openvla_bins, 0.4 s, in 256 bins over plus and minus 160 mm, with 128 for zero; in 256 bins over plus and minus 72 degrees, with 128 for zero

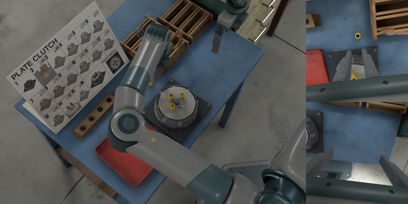R 268 -236 1412, 0 44 90, 63 -69 34, 128. L 12 -94 1442, -1 44 90, 62 -70 35, 27. Camera 2140, 0 -44 -90

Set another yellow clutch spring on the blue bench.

128 128 128 128 128 128 255 160 170 119 128 128 128 53
